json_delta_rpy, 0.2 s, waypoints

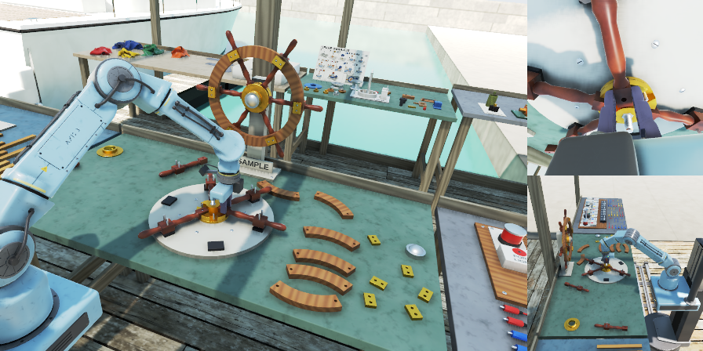R 571 -243 54, 0 0 -100, -100 0 0, 21. Base. Camera -250 -608 651, 84 26 -48, 34 -94 8

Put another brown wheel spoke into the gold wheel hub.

{"arm": {"position": {"x": 0.5, "y": 0.1, "z": -6.2}, "rotation": {"roll": 0.0, "pitch": -0.1, "yaw": 0.0}, "grip": 0.00}, "base": {"forward": 0.0, "left": 0.4, "turn_left": 0.0}}
